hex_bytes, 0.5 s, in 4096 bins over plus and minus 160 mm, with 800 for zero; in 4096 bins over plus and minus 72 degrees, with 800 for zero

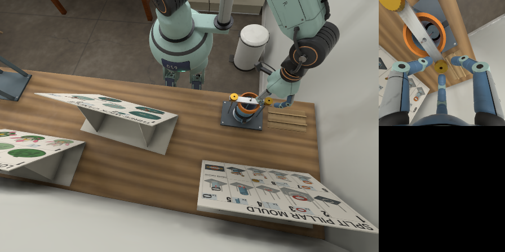R 258 566 297, 0 100 0, 94 0 35, 43, tips 0 -30 146, 26 15 146, -25 14 146. Base. Camera 731, -5 94 34, 100 6 0

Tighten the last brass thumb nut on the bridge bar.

80B7F7803808801184B2F800800800800800800800800800800800800
